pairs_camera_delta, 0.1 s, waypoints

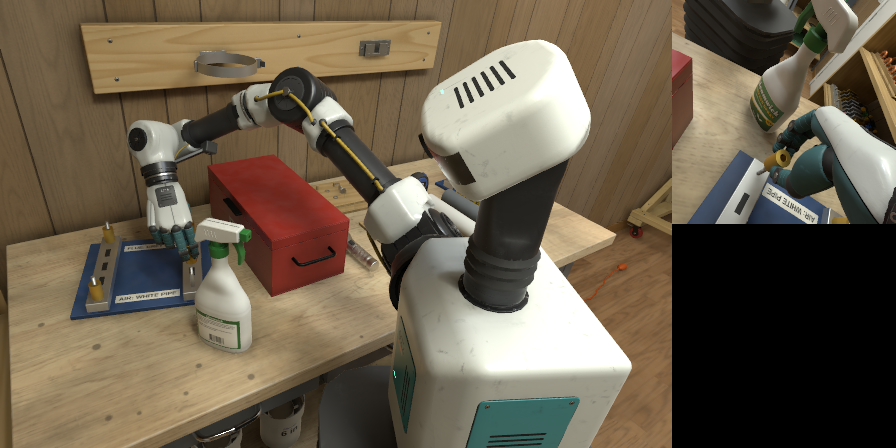R -293 52 891, 3 82 57, 37 52 -77, 12, tips 15 32 124, 24 60 125, 6 58 125, -11 43 56, -22 42 51. Base. Camera 666, 8 -84 -53

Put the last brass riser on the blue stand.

position x=-2 y=+10 z=+6 rotation rx=-1.0 ry=-0.7 rz=+1.0 grip=-12 thumb thumb_x=+2 thumb_y=+20 thumb_z=-7 index index_x=-2 index_y=-12 index_z=-4 middle middle_x=-1 middle_y=-8 middle_z=-4 ring ring_x=+0 ring_y=+0 ring_z=+0 little little_x=+0 little_y=+0 little_z=+0 | base forward=+0 left=+0 turn_left=+0.0
